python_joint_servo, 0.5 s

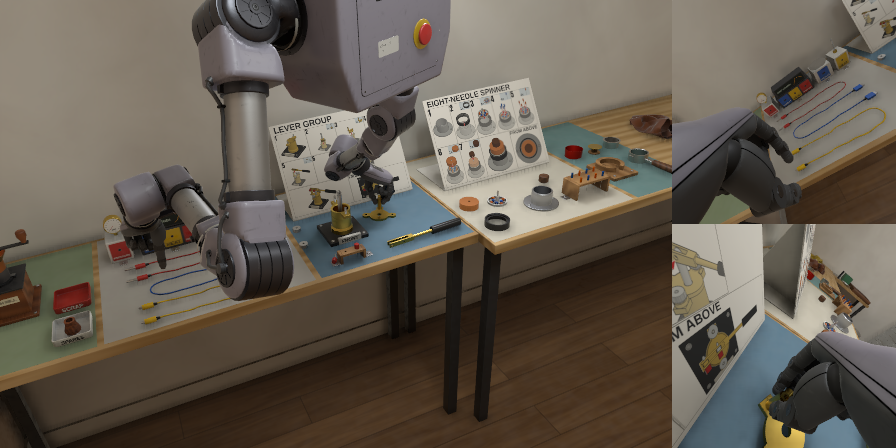R joints 15 8 39 -26 -74 129, 361 -456 819, 0 0 -100, -50 -86 0, 6, tips 15 33 124, 21 55 125, 5 54 125, -11 40 64, -27 37 57. L joints -28 22 128 24 -61 -7, 330 300 1030, 0 0 -100, -94 34 0, 14, tips 15 -26 124, 22 -66 126, 5 -44 74, -11 -40 66, -27 -38 59. Torso joints 769. Base. Camera -647 735 1669, 61 -60 -51, -73 -68 -8
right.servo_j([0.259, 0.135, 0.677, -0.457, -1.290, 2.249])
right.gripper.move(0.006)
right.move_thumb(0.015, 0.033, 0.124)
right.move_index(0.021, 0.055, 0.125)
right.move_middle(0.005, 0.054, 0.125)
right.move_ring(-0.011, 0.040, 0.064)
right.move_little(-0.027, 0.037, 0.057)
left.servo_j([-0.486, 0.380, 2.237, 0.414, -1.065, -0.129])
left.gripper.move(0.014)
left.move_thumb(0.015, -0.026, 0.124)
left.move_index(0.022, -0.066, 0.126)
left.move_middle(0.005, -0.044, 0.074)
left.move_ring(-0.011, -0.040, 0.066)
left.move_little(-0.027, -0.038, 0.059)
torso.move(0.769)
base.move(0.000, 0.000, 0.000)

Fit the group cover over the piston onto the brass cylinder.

right.servo_j([0.120, 0.134, 1.019, -0.435, -1.393, 2.022])
right.gripper.move(0.000)
right.move_thumb(0.017, 0.055, 0.116)
right.move_index(0.020, 0.043, 0.120)
right.move_middle(0.005, 0.044, 0.120)
right.move_ring(-0.011, 0.041, 0.059)
right.move_little(-0.027, 0.038, 0.053)
left.move_index(0.022, -0.066, 0.125)
left.move_middle(0.005, -0.044, 0.073)
left.move_ring(-0.011, -0.040, 0.065)
left.move_little(-0.027, -0.037, 0.059)
